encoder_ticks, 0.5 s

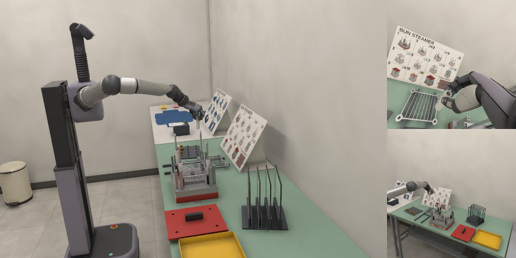R joints 127 53 41 88 -90 -34 67, 626 -254 1069, 17 35 -92, 92 -39 2, 10, tips 13 29 104, 20 51 105, 4 51 105, -8 36 47. Torso joints 826. Base. Camera 362 -1840 1503, 14 95 -29, 98 -17 -6
3497,2650,2514,3047,1026,1657,2808,10,13,29,104,20,51,105,4,51,105,-8,36,47,826,0,0,2048

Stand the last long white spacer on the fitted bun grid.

3507,2763,2606,2827,1272,1510,2339,0,14,44,98,18,43,103,5,43,101,-8,36,47,827,0,0,2048
